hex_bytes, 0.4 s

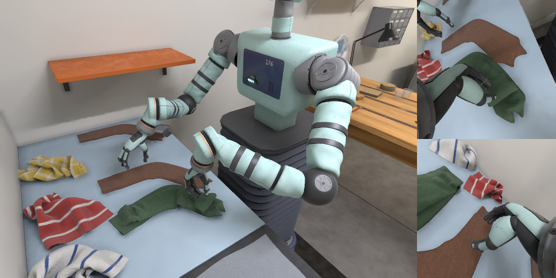R -233 542 690, 0 100 0, -82 0 -57, 53, tips 12 6 104, 18 72 105, 4 72 105. L -1 562 572, 36 92 -17, 83 -39 -39, 17, tips 12 -25 105, 18 -54 105, 3 -54 105. Base. Camera 1414, 2 53 85, 100 -3 0

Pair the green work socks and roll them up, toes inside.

8008008008008008005748008008008008008008008008008038FC867B96803805A767FE83E8007FF7C18018007BF800800800800
